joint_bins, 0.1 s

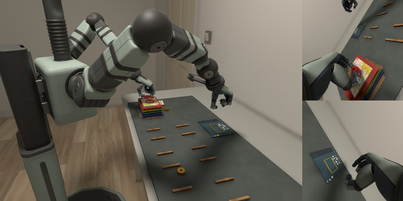R joints 165 48 4 109 35 -4 -36, 505 -404 140, 1 1 -100, 98 -17 1, 16, tips 14 20 90, 14 59 92, 5 37 62, -8 34 55. L joints 135 7 64 123 42 9 -10, 395 -62 109, 0 -1 -100, -80 60 0, 7, tips 15 -25 90, 15 -52 91, 5 -37 55, -8 -35 50. Torso joints 630. Base. Camera -121 -791 469, 55 74 -39, 80 -60 -2

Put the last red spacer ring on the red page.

128 128 128 128 128 128 128 49 128 128 128 128 128 128 128 128 128 128 128 128 128 139 121 131 126 129 120 10 128 128 128 128 128 128 128 128 128 128 128 128 128 128 128 128
